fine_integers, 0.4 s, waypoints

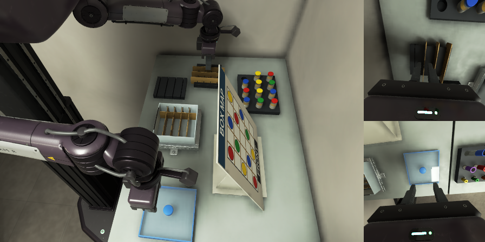R 276 -228 142, -1 0 -100, -1 -100 0, 46. L 380 330 53, 0 0 -100, -4 -100 0, 16. Base. Camera 392 -420 708, -11 58 -80, 99 11 -5
27627,-22797,14204,-31386,121,91,4588,38030,33031,5304,-31397,613,-13,1640,0,0,0

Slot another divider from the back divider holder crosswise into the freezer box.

27579,-22776,14222,-31419,0,16,4588,38045,33095,3622,-31474,599,94,1640,-61,53,0
